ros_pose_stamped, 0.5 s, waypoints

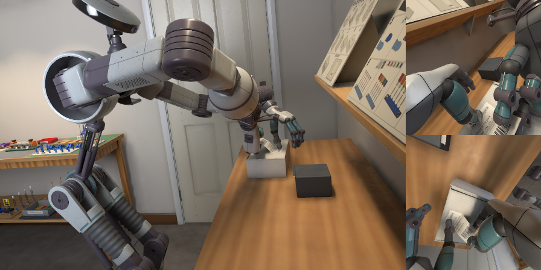R 603 165 134, 16 97 -20, -30 -14 -94, 5, tips 21 41 153, 23 78 154, 8 55 82. L 711 162 109, 11 -21 -97, -77 61 -21, 61, tips 21 -18 153, 30 -99 155, 6 -99 154. Base. Camera 706 -1168 495, -24 94 -23, 97 22 -13
right_pose: {position: {x: 0.6028, y: 0.1652, z: 0.1336}, orientation: {x: -0.756, y: 0.167, z: 0.035, w: 0.632}}
right_gripper: {position: 0.0054}
right_thumb: {thumb_x: 0.0212, thumb_y: 0.0408, thumb_z: 0.1529}
right_index: {index_x: 0.0234, index_y: 0.0784, index_z: 0.1542}
right_middle: {middle_x: 0.0085, middle_y: 0.0550, middle_z: 0.0820}
left_pose: {position: {x: 0.7108, y: 0.1622, z: 0.1086}, orientation: {x: -0.428, y: 0.896, z: -0.117, w: 0.003}}
left_gripper: {position: 0.0610}
left_thumb: {thumb_x: 0.0214, thumb_y: -0.0178, thumb_z: 0.1535}
left_index: {index_x: 0.0300, index_y: -0.0990, index_z: 0.1547}
left_middle: {middle_x: 0.0057, middle_y: -0.0994, middle_z: 0.1542}
base: {forward: 0.0000, left: 0.0000, turn_left: 0.000}

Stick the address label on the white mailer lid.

right_pose: {position: {x: 0.5929, y: 0.1598, z: 0.1334}, orientation: {x: -0.756, y: 0.167, z: 0.035, w: 0.632}}
right_gripper: {position: 0.0108}
right_thumb: {thumb_x: 0.0215, thumb_y: 0.0377, thumb_z: 0.1529}
right_index: {index_x: 0.0227, index_y: 0.0834, index_z: 0.1543}
right_middle: {middle_x: 0.0085, middle_y: 0.0524, middle_z: 0.0906}
left_pose: {position: {x: 0.7117, y: 0.1621, z: 0.1026}, orientation: {x: -0.427, y: 0.896, z: -0.122, w: 0.004}}
left_gripper: {position: 0.0648}
left_thumb: {thumb_x: 0.0205, thumb_y: -0.0138, thumb_z: 0.1534}
left_index: {index_x: 0.0300, index_y: -0.0992, index_z: 0.1548}
left_middle: {middle_x: 0.0056, middle_y: -0.0988, middle_z: 0.1542}
base: {forward: 0.0000, left: 0.0001, turn_left: 0.000}
